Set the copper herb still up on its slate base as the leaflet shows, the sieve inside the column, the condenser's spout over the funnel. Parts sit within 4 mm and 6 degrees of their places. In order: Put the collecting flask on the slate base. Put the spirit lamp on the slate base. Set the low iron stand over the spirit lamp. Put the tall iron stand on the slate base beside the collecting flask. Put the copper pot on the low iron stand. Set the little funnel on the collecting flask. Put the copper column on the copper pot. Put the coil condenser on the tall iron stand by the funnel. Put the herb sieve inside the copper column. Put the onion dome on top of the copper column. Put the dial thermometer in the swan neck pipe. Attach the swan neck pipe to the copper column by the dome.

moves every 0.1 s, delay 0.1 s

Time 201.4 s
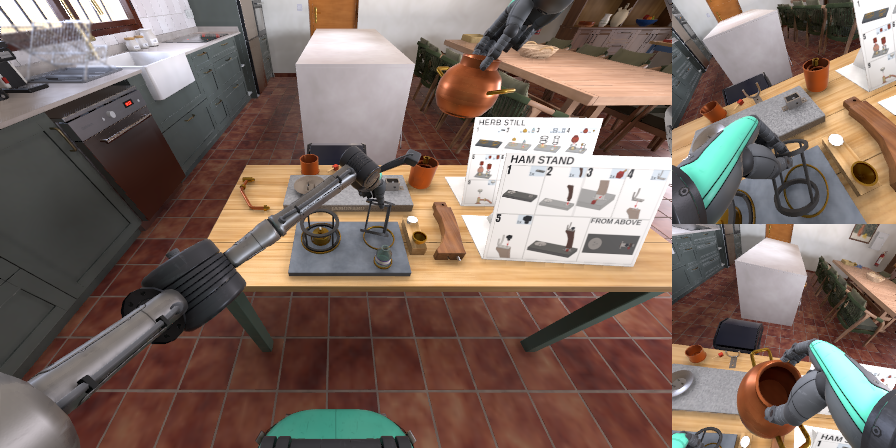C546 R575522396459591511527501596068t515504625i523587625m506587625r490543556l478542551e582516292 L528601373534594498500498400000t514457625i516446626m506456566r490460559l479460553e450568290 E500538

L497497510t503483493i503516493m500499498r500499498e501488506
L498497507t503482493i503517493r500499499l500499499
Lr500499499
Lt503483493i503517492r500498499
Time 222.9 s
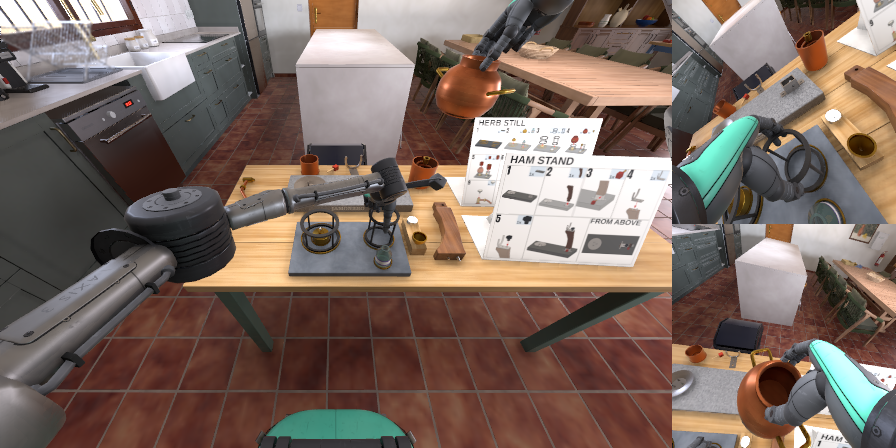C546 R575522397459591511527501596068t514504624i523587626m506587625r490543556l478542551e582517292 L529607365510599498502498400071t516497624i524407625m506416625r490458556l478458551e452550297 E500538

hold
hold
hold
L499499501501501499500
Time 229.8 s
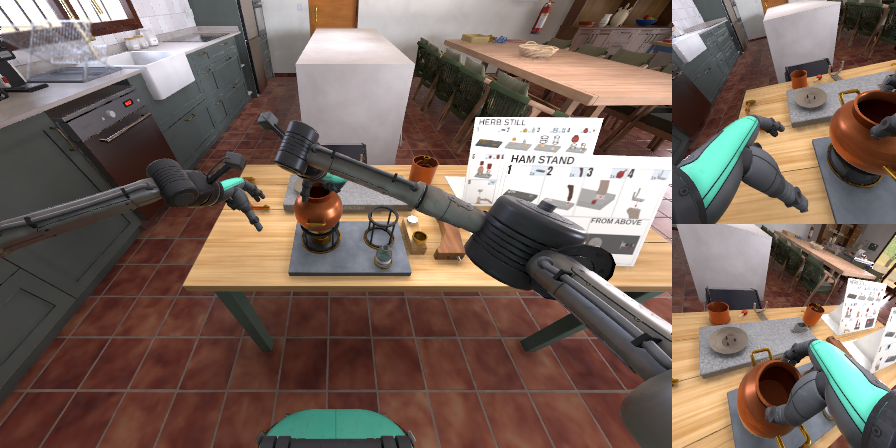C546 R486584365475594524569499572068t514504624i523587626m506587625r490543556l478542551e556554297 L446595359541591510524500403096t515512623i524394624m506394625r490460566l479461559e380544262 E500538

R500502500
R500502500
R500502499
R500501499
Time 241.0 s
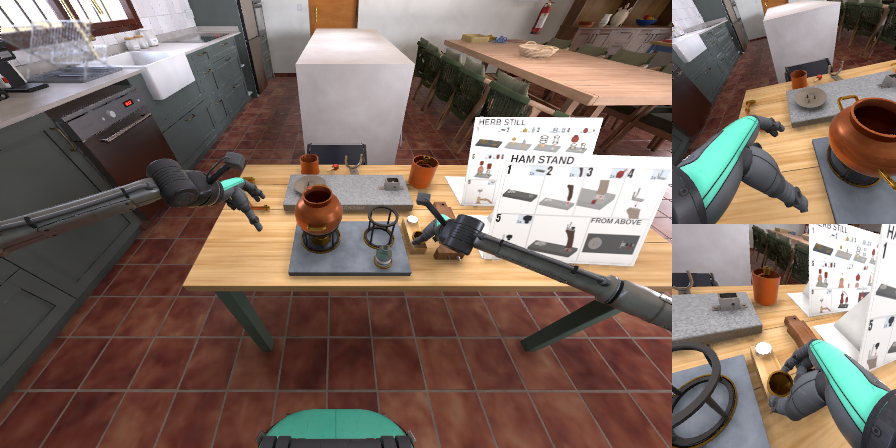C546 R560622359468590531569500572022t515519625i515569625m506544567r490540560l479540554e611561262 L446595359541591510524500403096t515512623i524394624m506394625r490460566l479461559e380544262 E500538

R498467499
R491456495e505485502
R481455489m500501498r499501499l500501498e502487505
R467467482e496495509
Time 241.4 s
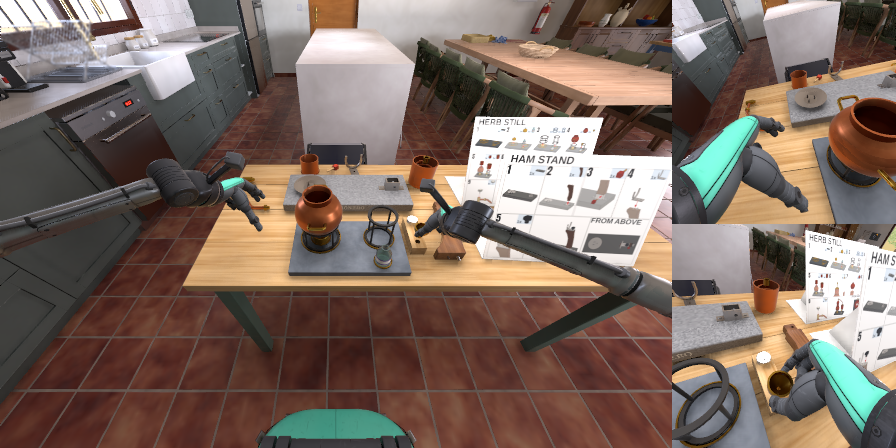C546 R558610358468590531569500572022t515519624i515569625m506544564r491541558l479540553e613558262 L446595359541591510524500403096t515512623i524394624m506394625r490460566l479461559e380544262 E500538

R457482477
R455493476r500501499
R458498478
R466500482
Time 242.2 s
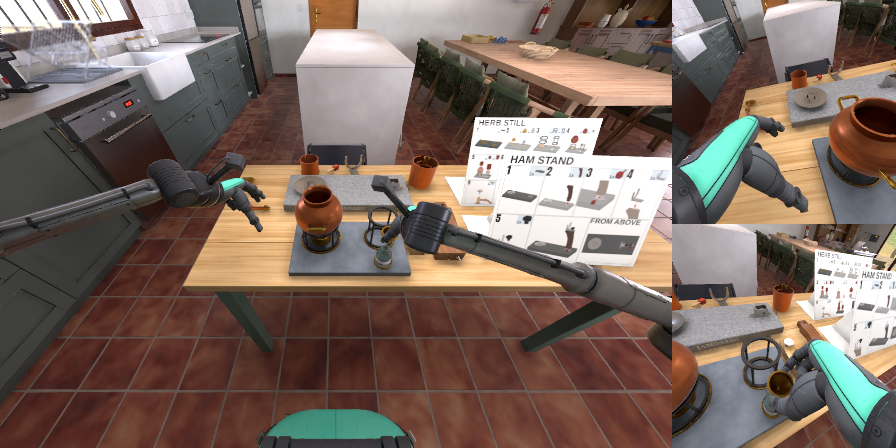C546 R532601344469590531569500572023t515519624i515569625m506545563r490542556l478541551e605563270 L446595359541591510524500403096t515512623i524394624m506394625r490460566l479461559e380544263 E500538

hold
R499501500
R498502499499500499500
R498504498498500499500e498499504
R499505499e499499503
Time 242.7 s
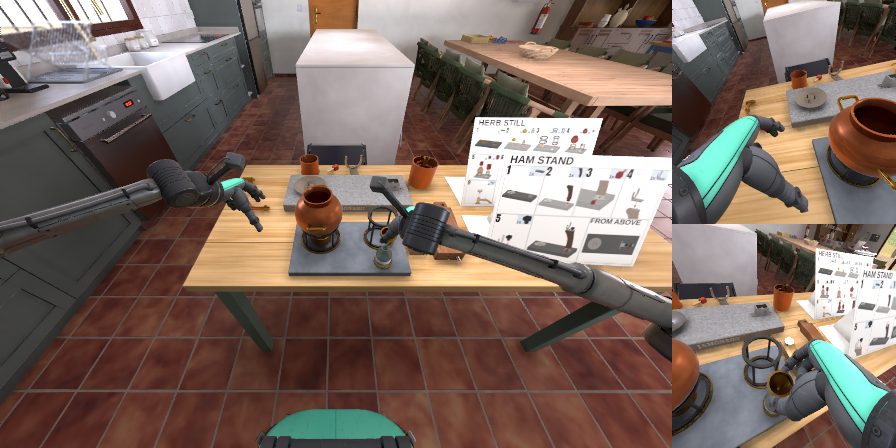C546 R531602344469590530569500572023t515519624i515569625m506545563r490542556l478541551e604563271 L446595359541591510524500403096t515512623i524394624m506394625r490460566l479461559e380544263 E500538

R500505500
R500505500
R501505500
R500505500
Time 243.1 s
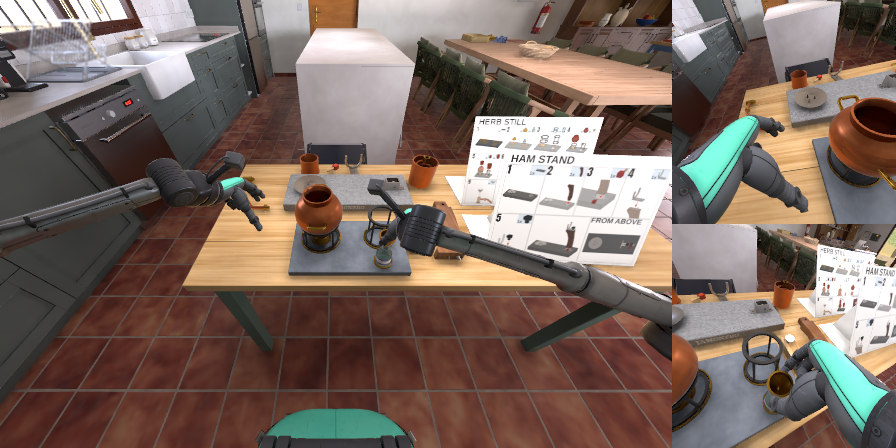C546 R531604343469591529569500572023t515519624i515569625m506545563r490542556l478541551e604563271 L446595359541591510524500403096t515512623i524394624m506394625r490460566l479461559e380544262 E500538

R500505500
R500504500
R500503499
R500503499
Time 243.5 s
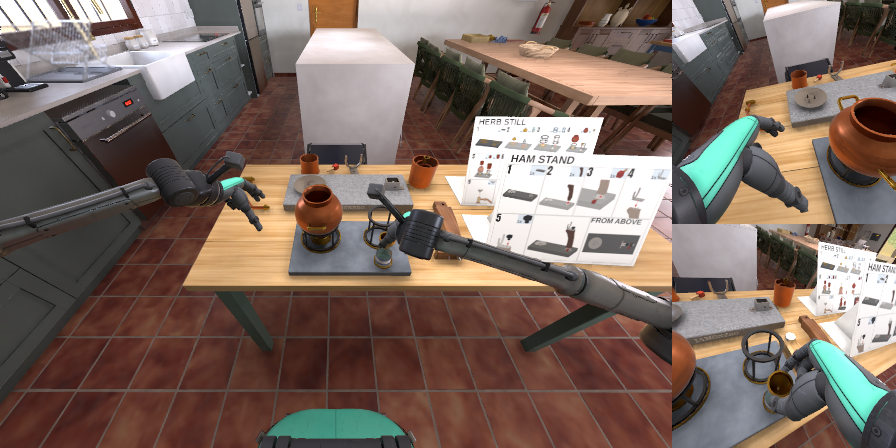C546 R531606343469591529569500572023t515519624i515569625m506545563r490542556l478541551e604563270 L446595359541591510524500403096t515512623i524394624m506394625r490460566l479461559e380544262 E500538

R500504500
R500505500
R500505499
R500505499
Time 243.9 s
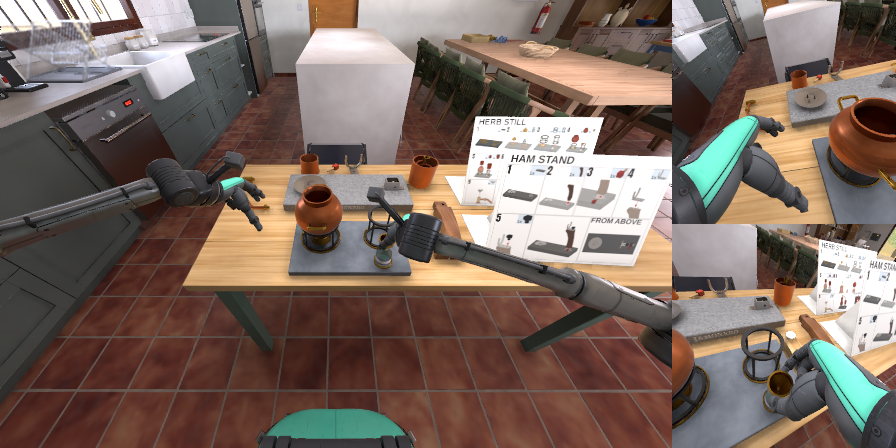C546 R531608343469591529569500572023t515519624i515569625m506545563r490542556l478541551e603564270 L446595359541591510524500403096t515512623i524394624m506394625r490460566l479461559e380544262 E500538

R500505500
R500504500
R500502500
hold
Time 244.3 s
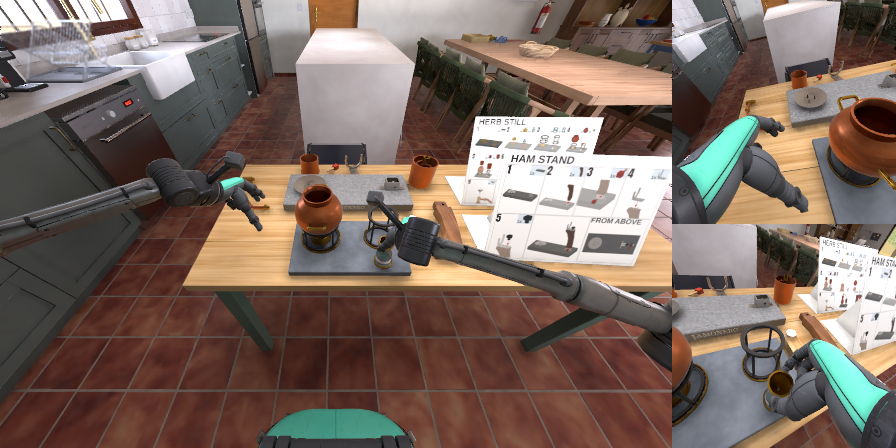C546 R531610343469591529569500572023t515519624i515569625m506545563r490542556l478541551e603565270 L446595359541591510524500403096t515512623i524394624m506394625r490460566l479461559e380544262 E500538

hold
Rt500505499i501495499
Rt500501500i500500501
Rt500499500i500501500
Rt500498500i500501500
Rt500498500i500502499
Rt500497500i500503500
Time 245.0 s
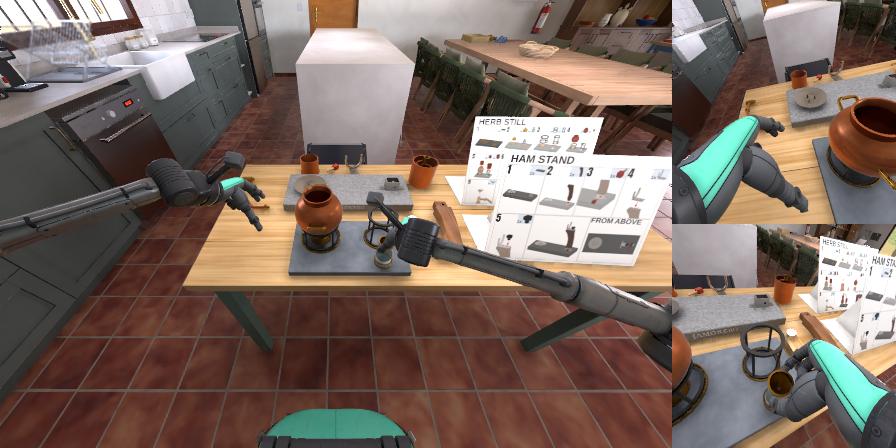C546 R531610343469591529569500572026t515517624i515572626m506545563r490542556l478541551e603565270 L446595359541591510524500403096t515512623i524394624m506394625r490460566l479461559e380544262 E500538

Rt500493500i500510500m500499504r500499504l500500502
Rt500492500i500511500m500499506l500499503
Rt500495500m500500506r500497504l501498506
Rm500500506r500499505l500499504
Rm500500506
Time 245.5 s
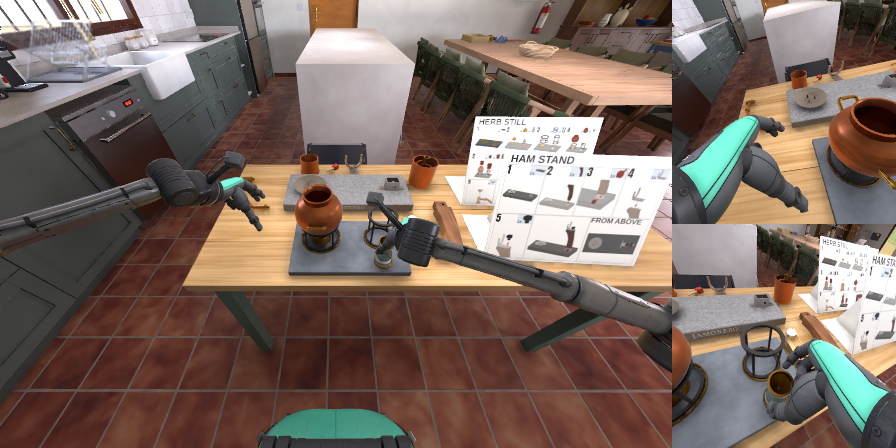C546 R531610343469591529569500572038t515510624i515582625m506544568r490540560l478540554e603565270 L446595359541591510524500403096t515512623i524394624m506394625r490460566l479461559e380544262 E500538

Rr500501503l500500502
R500496500r500500502
R500489500r500500502
R500485500l500500502
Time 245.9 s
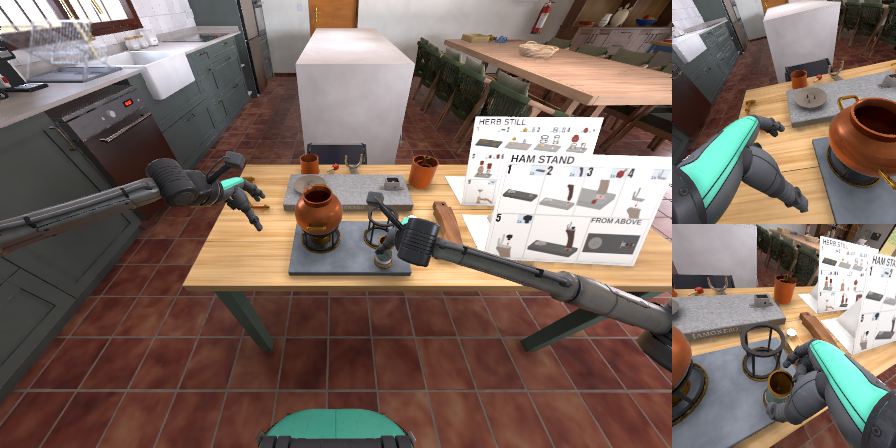C546 R531609343469591529569500572039t515509624i515583625m506544574r490540564l478540558e603565270 L446595359541591510524500403096t515512623i524394624m506394625r490460566l479461559e380544262 E500538

R500486500
R500490500
hold
hold
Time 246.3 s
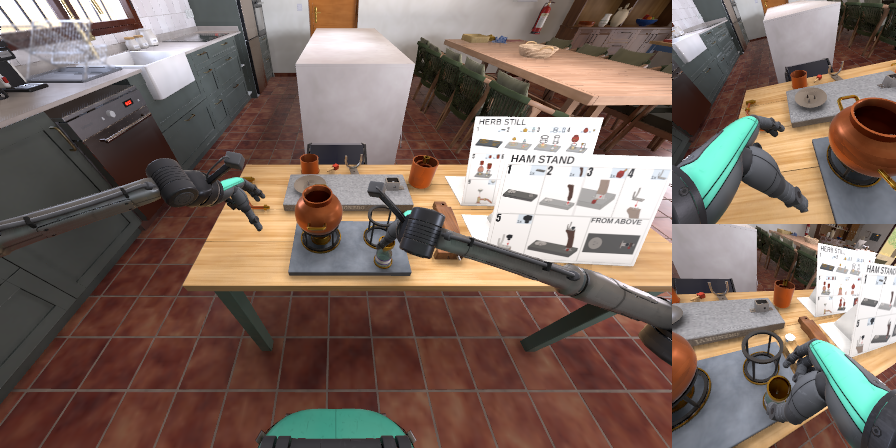C546 R531604343469591529569500572039t515509624i515583625m506544574r490540566l478540559e604563271 L446595359541591510524500403096t515512623i524394624m506394625r490460566l479461559e380544262 E500538

hold
Rt500499500i500503500m500500501
Rt500488500i501515497m499504513r500500506l501499501
Rt499473496i503529492m498524534r498510529l501499516
Rt499463488i505537486m497564538r496545548l497521541
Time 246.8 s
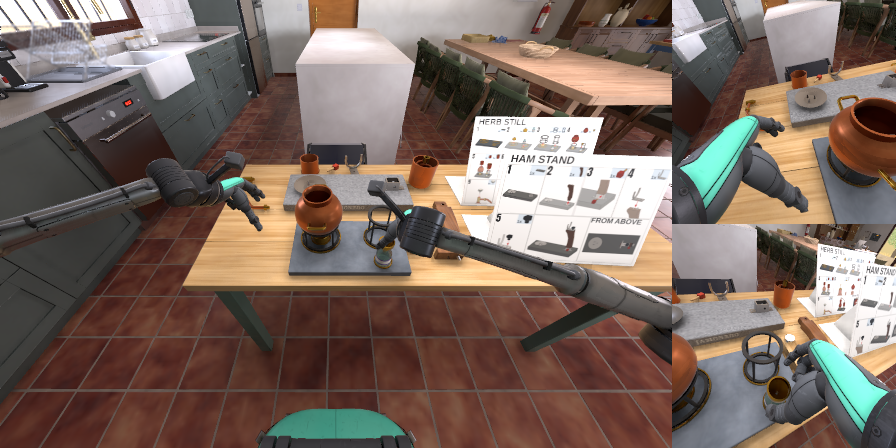C546 R531604343469591529569500572051t515503625i516592624m506545582r490539570l479539561e604563271 L446595359541591510524500403096t515512623i524394624m506394625r490460566l479461559e380544262 E500538

Rt499468484i505532484m499578520r494580535l490561539
Rt500479486m500559502r497578510l490585506
Rt501491491r502549491l493564485
Rm500511496r503519491l499530480
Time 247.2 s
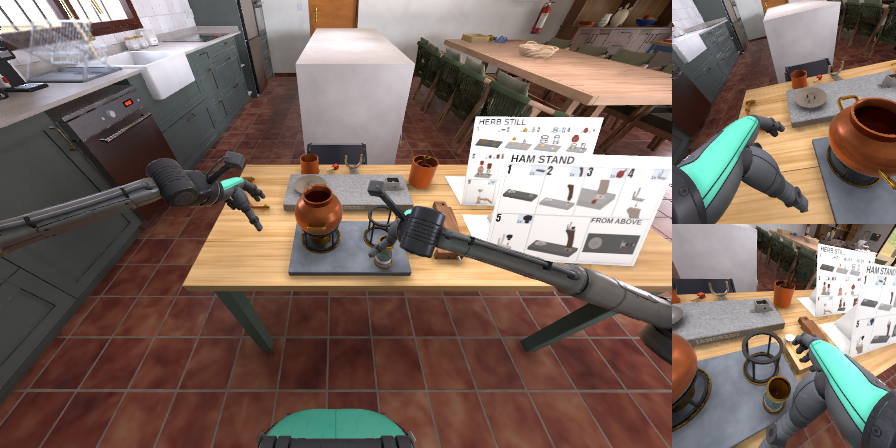C546 R531604343469591529569500572096t514466609i521629608m504623612r485619611l469609598e604563271 L446595359541591510524500403096t515512623i524394624m506394625r490460566l479461559e380544262 E500538

Rt501499498m500506497r502507496l500508491
R504498504501503500500t500502502m500501500r500499502l502500500 L502500508500497500500t500499500m500501500
R512497512501508500500t500503502i500498501m500498501e498496504 L505502524501492499500
R519496520501513499500t500502501i500498502m500498502r500497502l501498503 L508503539501488499500
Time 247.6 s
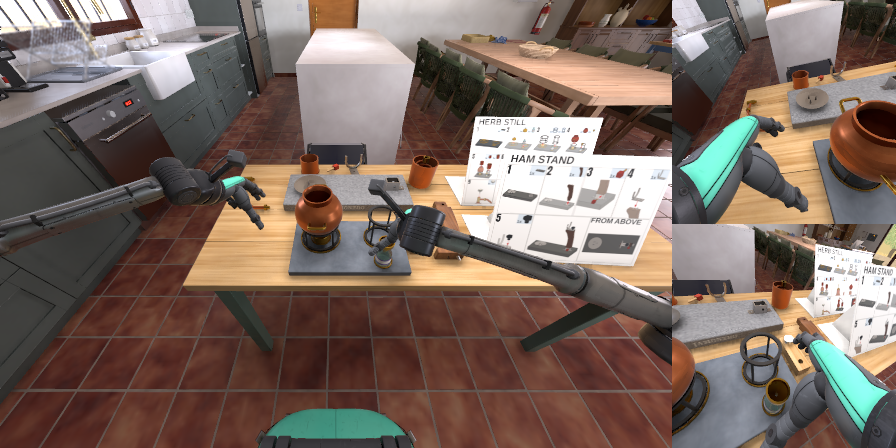C546 R532604345470590531571500570096t515465607i521630607m504629609r487629607l470623586e604563271 L446595361541590511527500404096t515511623i524394624m506394625r490460566l479461559e381545264 E500538

R524495526501516499500t500504504i500495504m500495504r500495504l501496504 L510504548501485498500i500501501
R526494528502517500500t500509508i500491508m500490508r500494504l501495505 L510505553501482498500
R527493528502518500500t500509507i500490508m500495504r500495504 L511505554502482499500e542508537
R527494528502518499500t500506505i500495504m500495504r500495504l501497503 L511503552503482499500e545504535
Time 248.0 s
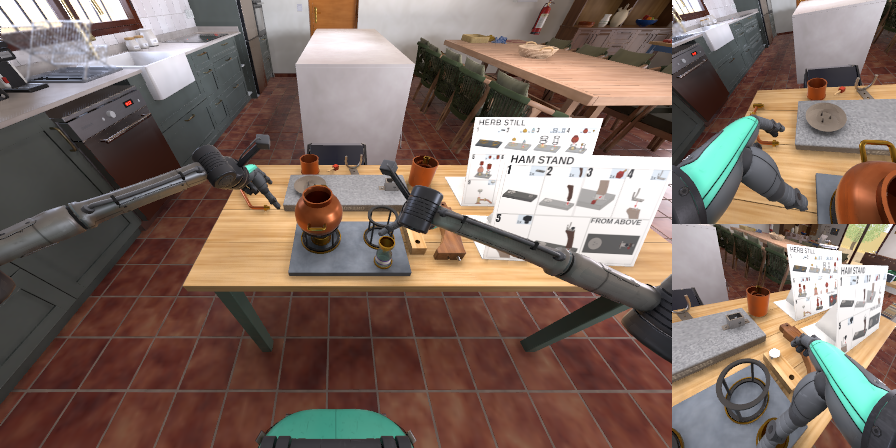C546 R543602356479590538586498552096t515471613i521623613m504622616r487623611l471618591e601563274 L450597382540589521548499412096t515511623i524395624m506395625r490460566l479461559e392549277 E500538

R527493528502518499500t500499499i500496503m500497502r500496503l500497503 L510502548502483499500e547503531
R526494528502518499500t500498499l500498502 L508503541502486499500e545502525
R526494529502518499500t500499499 L507501533502489499500
R526493529502517499500t500503502m500501500 L504500521502492500500
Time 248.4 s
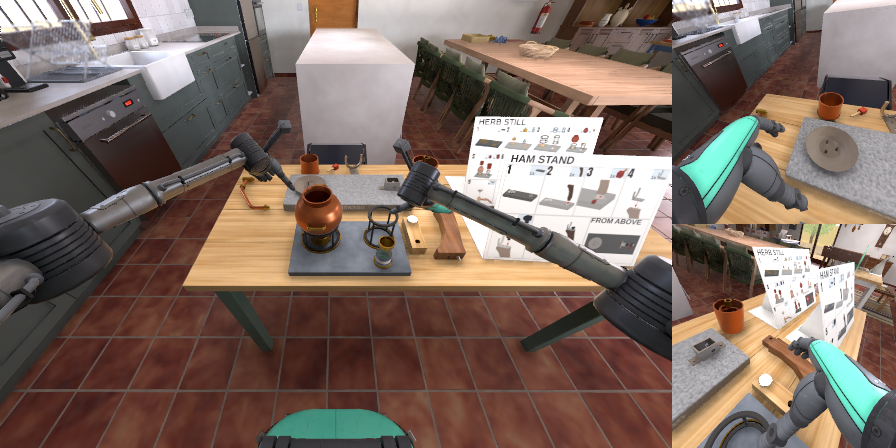C546 R555599368491589545596497527096t515473615i521618617m504618618r487618615l472615594e595562279 L453599401537588531566499425096t515511623i524395625m506395625r490460566l479461559e411551290 E500538

R526493528502517499500t500503501i500497501m500499501 L502500509
R524493526502517499500i500499500m500500501
R522494525502516499500t500501501
R519495521502513499500e481490515
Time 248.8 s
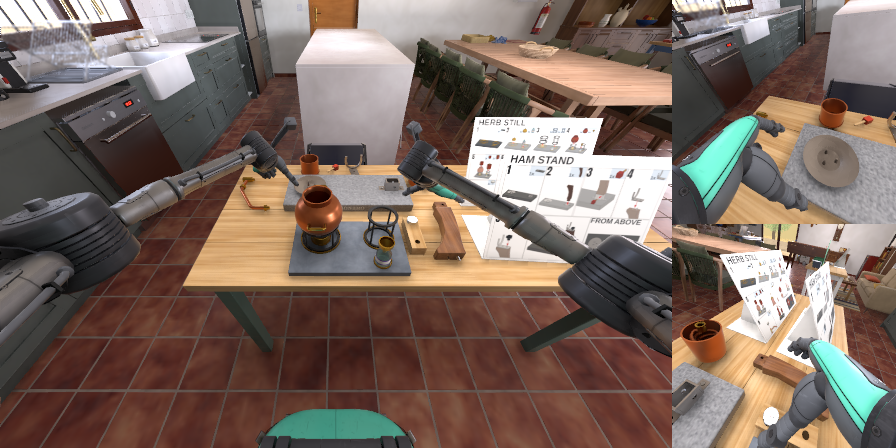C546 R566597381503588547600496502096t515477616i521616618m504618619r487618615l472615594e587561286 L454599405535587534570500428096t515511623i524395625m506395625r490460566l479461559e419551294 E500538

R515496517502510500500i500501500
R510497510501507500500
R504499504
hold
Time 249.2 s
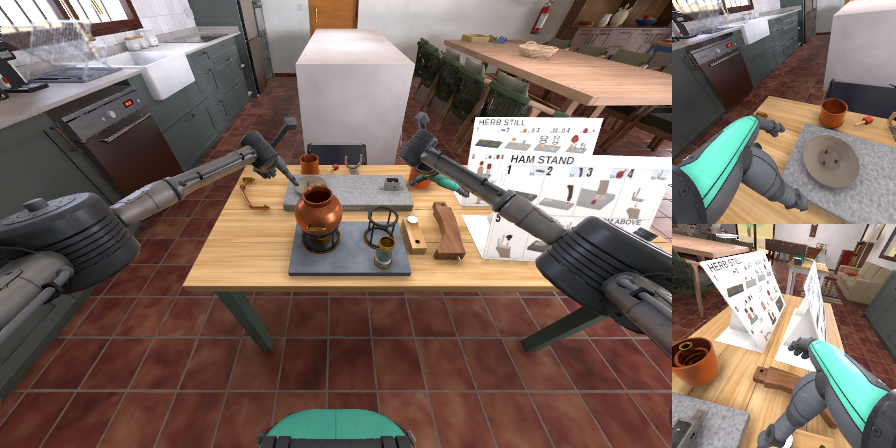C546 R572595387509588547599496489096t515477617i521617618m504618619r487618615l472615594e580557290 L454599405535587534570500428096t515511623i524395625m506395625r490460566l479461559e419551293 E500538

hold
hold
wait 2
B502499500
B507499500
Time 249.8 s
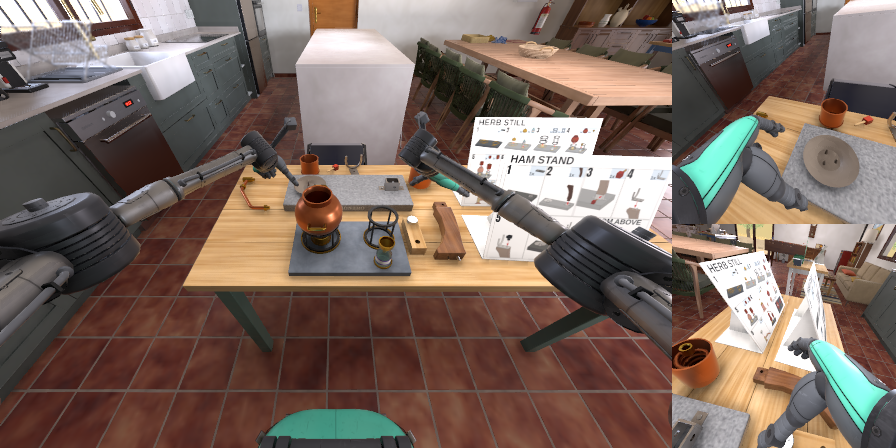C546 R572595387510587548599495489096t515477617i521617618m504618619r487618615l472615594e580557291 L454599405535587534570500428096t515511623i524395625m506395625r490460566l479461559e419551293 E500538

B512498500
B516497500
B520495500
B525494500
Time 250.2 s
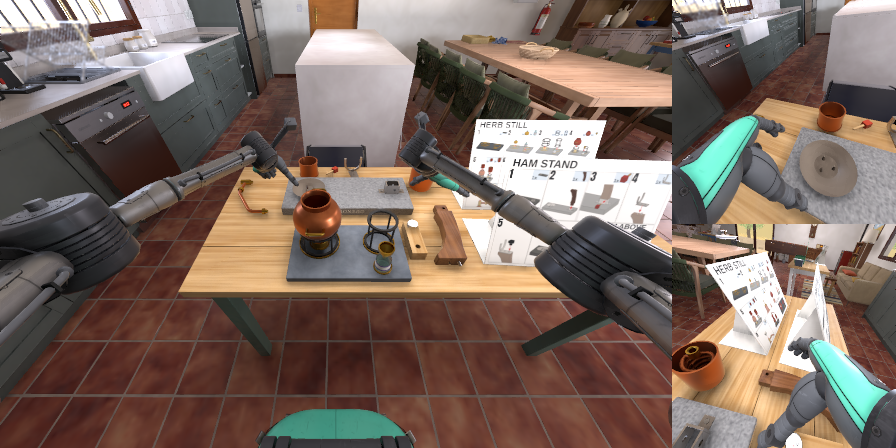C546 R572595387510587548599495489096t515477617i521617618m504618619r487618615l472615594e580557290 L454599405535587534570500428096t515511623i524395625m506395625r490460566l479461559e419551292 E500538

B528494500
B531494500
B534493500
B536492500
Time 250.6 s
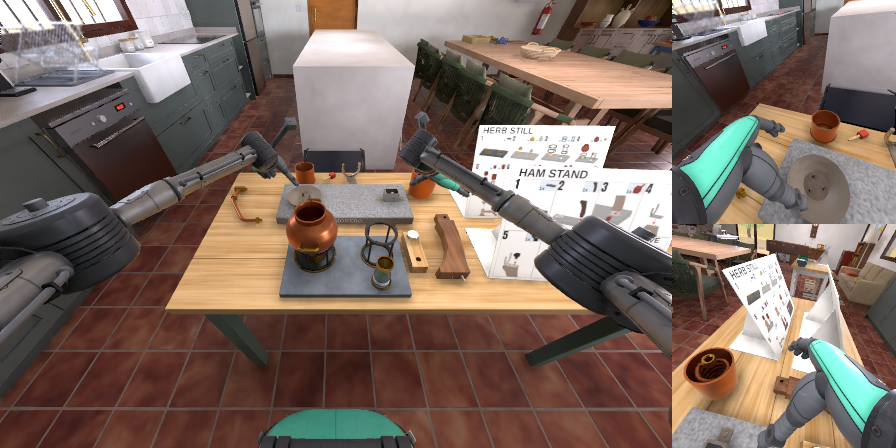C546 R572595387509587548599495489096t515477617i521617618m504618619r487618615l472615594e579557289 L454599405535587534570500428096t515511623i524395625m506395625r490460566l479461559e419551292 E500538

B536492500
B537492500
B537492500
B536492500
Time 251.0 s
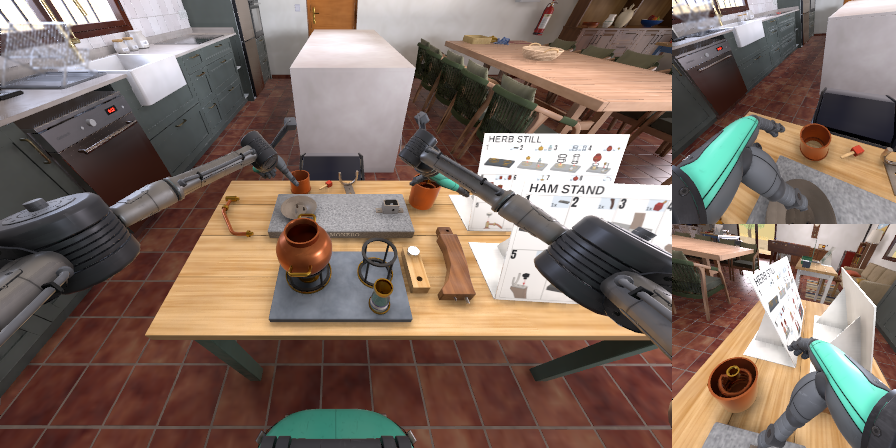C546 R572595387509587548599495489096t515477617i521617618m504618619r487618615l472615594e579557289 L454599405535587534570500428096t515511623i524395625m506395625r490460566l479461559e418551292 E500538

R500499500 B534493500
B532493500
B529494500
B525495500
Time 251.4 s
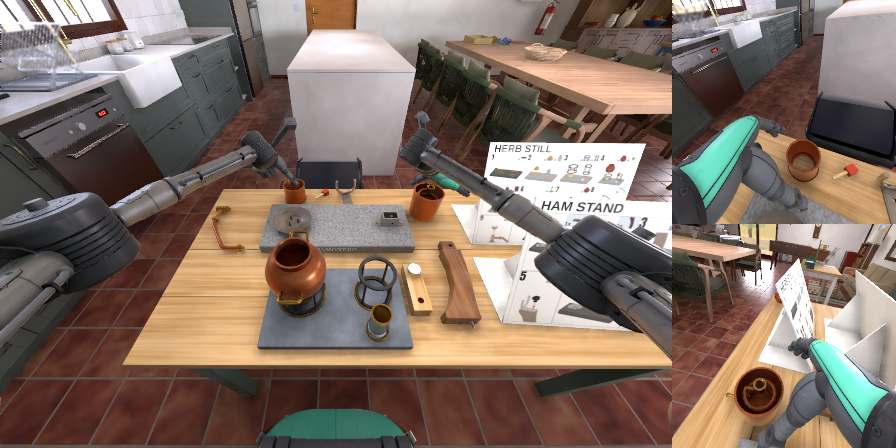C546 R572595387509587548599495489096t515477617i521617618m504618619r487618615l472615594e579557289 L454599405535587534570500428096t515511623i524395625m506395625r490460566l479461559e419550292 E500538

B522495500
B518496500
B513497500
B508498500
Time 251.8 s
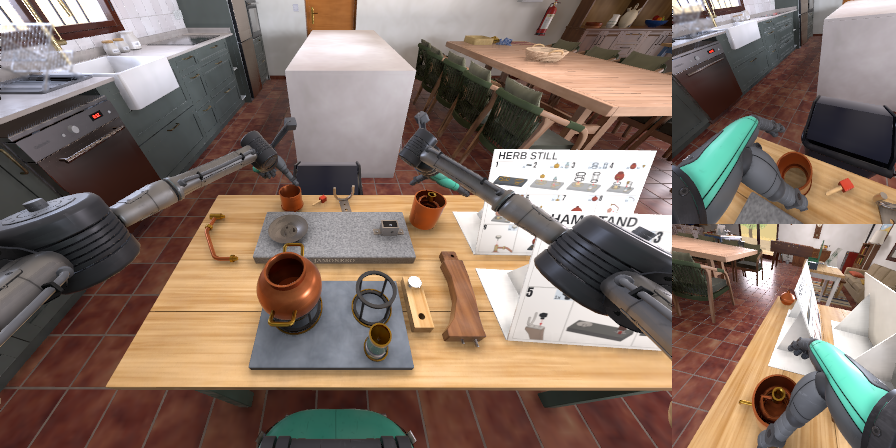C546 R572596387509587548599495489096t515477617i521617618m504618619r487618615l472615594e579557290 L454599405535588534570500428096t515511623i524395625m506395625r490460566l479461559e419550292 E500538

L499498498
hold
hold
hold
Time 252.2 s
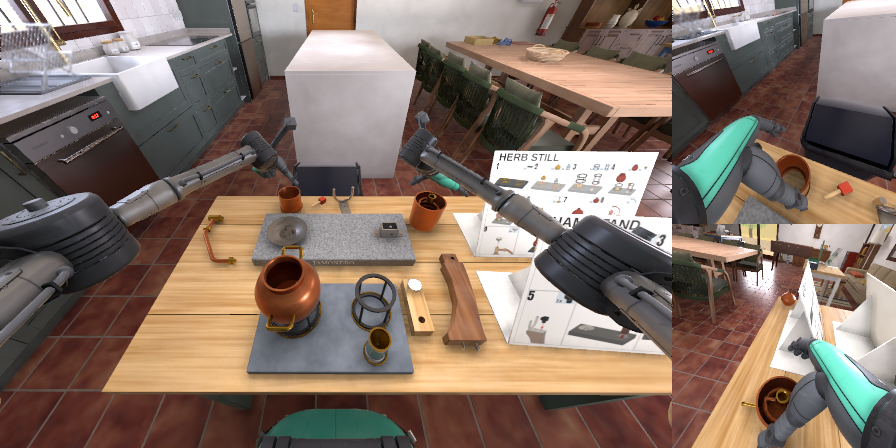C546 R572595387509587548599495489096t515477617i521617618m504618619r487618615l472615594e580557291 L454599405535587534570500428096t515511623i524395625m506395625r490460566l479461559e419551294 E500538

hold
hold
hold
hold
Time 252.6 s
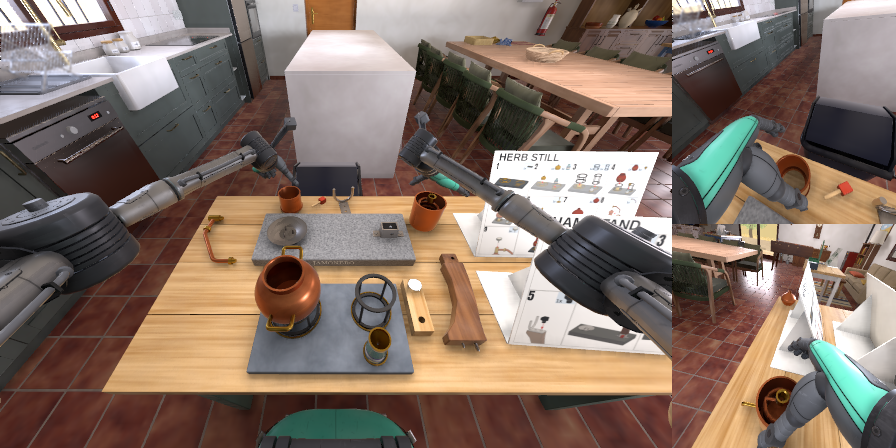C546 R572595387509587548599495489096t515477617i521617618m504618619r487618615l472615594e580557291 L454599405535587534570500428096t515511623i524395625m506395625r490460566l479461559e419551293 E500538

hold
hold
hold
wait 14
L500510500
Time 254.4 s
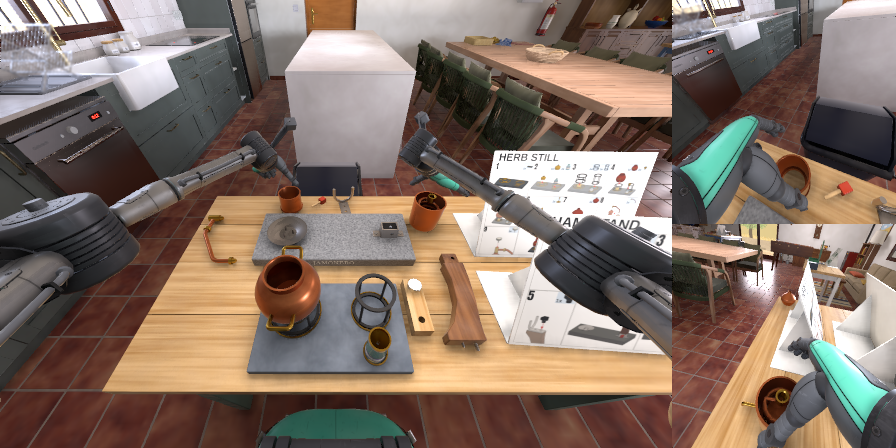C546 R572595387509587548599495489096t515477617i521617618m504618619r487618615l472615594e580557291 L454599405535587534570500428096t515511623i524395625m506395625r490460566l479461559e419551293 E500538

L501522499
L501528499
L501528500
L499528499500500499500
